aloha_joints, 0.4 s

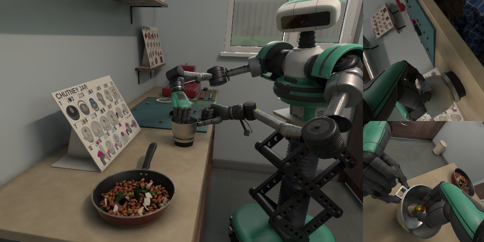R joints 76 27 -63 73 94 -80 -56, 553 -49 892, 0 -5 -100, -10 99 -5, 6, tips 15 32 124, 15 61 126, 7 45 64, -10 42 57, -22 42 52. L joints 57 37 -84 123 -18 -50 -4, 484 -51 893, 95 3 -31, -3 100 1, 12, tips 15 -28 124, 15 -66 125, 6 -45 62, -10 -43 56, -22 -42 51. Torso joints 225. Base. Camera 800 934 1244, -22 -92 -32, -97 22 3
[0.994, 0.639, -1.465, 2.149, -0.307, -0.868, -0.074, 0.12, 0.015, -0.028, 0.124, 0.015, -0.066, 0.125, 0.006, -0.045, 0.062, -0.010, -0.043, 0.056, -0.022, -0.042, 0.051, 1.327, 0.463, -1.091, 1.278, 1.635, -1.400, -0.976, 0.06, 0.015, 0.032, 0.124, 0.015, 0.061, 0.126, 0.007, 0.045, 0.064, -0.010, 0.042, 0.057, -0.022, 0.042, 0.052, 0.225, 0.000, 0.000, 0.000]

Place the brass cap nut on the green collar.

[0.994, 0.639, -1.465, 2.149, -0.306, -0.869, -0.075, 0.00, 0.019, -0.063, 0.108, 0.022, -0.030, 0.108, 0.006, -0.044, 0.063, -0.010, -0.043, 0.056, -0.021, -0.041, 0.051, 1.284, 0.651, -1.169, 1.692, 1.158, -1.140, 0.155, 0.00, 0.018, 0.050, 0.119, 0.018, 0.045, 0.121, 0.007, 0.045, 0.064, -0.011, 0.043, 0.056, -0.021, 0.042, 0.052, 0.225, 0.000, 0.000, 0.000]
